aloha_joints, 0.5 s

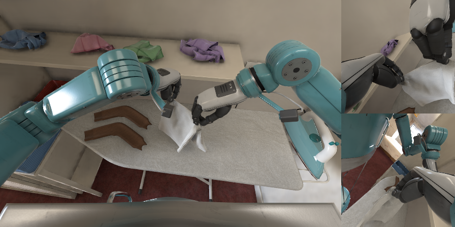R joints 46 43 -41 128 88 -77 -21, 319 -87 1178, 0 15 -99, 0 99 15, 0, tips 17 42 122, 17 57 124, 5 42 123. L joints 56 21 -60 127 31 -92 49, 406 -2 1178, 13 -8 -99, -85 50 -16, 0, tips 18 -45 122, 21 -58 124, 4 -47 125. Torso joints 480. Base. Head 0 54. Camera 98 -2 1527, 58 0 -81, 0 -100 0
[0.982, 0.372, -1.051, 2.210, 0.540, -1.609, 0.857, 0.00, 0.018, -0.045, 0.122, 0.021, -0.058, 0.124, 0.004, -0.047, 0.125, 0.798, 0.753, -0.713, 2.242, 1.542, -1.339, -0.372, 0.00, 0.017, 0.042, 0.122, 0.017, 0.057, 0.124, 0.005, 0.042, 0.123, 0.480, 0.000, 0.000, 0.000, -0.001, 0.950]

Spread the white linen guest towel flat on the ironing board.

[0.984, 0.368, -1.053, 2.204, 0.540, -1.611, 0.854, 0.00, 0.019, -0.068, 0.110, 0.020, -0.044, 0.117, 0.005, -0.039, 0.120, 0.794, 0.761, -0.710, 2.247, 1.544, -1.339, -0.372, 0.00, 0.019, 0.065, 0.110, 0.020, 0.039, 0.117, 0.005, 0.036, 0.120, 0.480, -0.021, 0.129, 0.158, 0.000, 0.949]
